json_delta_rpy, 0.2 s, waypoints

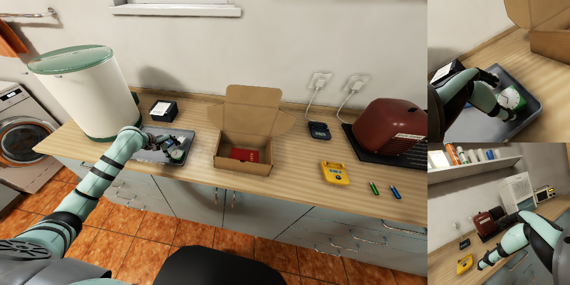R 246 -529 207, 81 51 -30, 57 -80 18, 81, tips 13 -10 103, 18 89 104, 3 90 105. L 493 296 45, 2 -37 -93, -100 3 -4, 71, tips 13 1 105, 18 -87 105, 4 -79 105. Base. Head 13 43. Camera 106 18 569, 66 16 -73, 22 -97 -2

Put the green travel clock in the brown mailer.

{"right": {"position": {"x": 0.0, "y": 0.1, "z": 0.1}}, "left": {"position": {"x": -0.9, "y": -1.5, "z": -21.7}, "rotation": {"roll": 0.1, "pitch": -0.1, "yaw": 0.1}, "grip": 0.86, "thumb": {"thumb_x": 0.0, "thumb_y": -1.0, "thumb_z": 0.1}, "index": {"index_x": 0.0, "index_y": 2.0, "index_z": 0.3}, "middle": {"middle_x": -0.5, "middle_y": -0.4, "middle_z": 0.0}}}
